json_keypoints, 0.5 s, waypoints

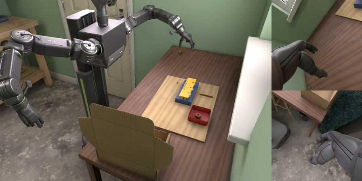R 72 -619 149, -48 23 -85, 86 -7 -50, 43, tips 13 11 104, 20 67 105, 5 67 105, -8 34 56, -18 33 50. L 473 377 146, -1 17 -98, -100 -1 1, 70, tips 13 2 104, 20 -80 106, 5 -81 105, -8 -33 56, -18 -33 50. Base. Camera 771 -989 770, -37 71 -60, 90 44 -3
{"right": {"points": [129.0, -647.0, 250.6, 44.6, -617.0, 164.7, 99.2, -621.6, 132.8], "thumb": [12.7, 11.3, 104.4], "index": [19.7, 67.3, 105.3], "middle": [5.3, 67.2, 104.8], "ring": [-8.0, 33.7, 55.5], "little": [-18.1, 32.7, 50.4]}, "left": {"points": [473.6, 356.0, 264.3, 427.6, 376.5, 146.4, 517.5, 377.3, 145.8], "thumb": [12.7, 1.9, 104.2], "index": [19.8, -80.4, 105.6], "middle": [5.2, -80.8, 105.2], "ring": [-8.4, -33.5, 55.6], "little": [-18.2, -33.1, 50.1]}, "base": [0.0, 0.0, 0.000]}

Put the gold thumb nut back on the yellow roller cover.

{"right": {"points": [128.2, -646.8, 250.6, 43.7, -616.8, 164.8, 98.5, -621.5, 132.8], "thumb": [12.8, 11.0, 104.4], "index": [19.7, 68.4, 105.3], "middle": [5.3, 67.4, 104.8], "ring": [-8.0, 33.7, 55.6], "little": [-18.0, 32.7, 50.5]}, "left": {"points": [378.3, 537.1, 198.3, 332.7, 537.2, 78.5, 423.0, 537.3, 78.1], "thumb": [12.8, 2.2, 104.2], "index": [19.7, -80.6, 105.6], "middle": [5.2, -81.5, 105.2], "ring": [-8.5, -33.6, 56.1], "little": [-18.1, -33.2, 50.1]}, "base": [0.0, -0.1, 0.000]}
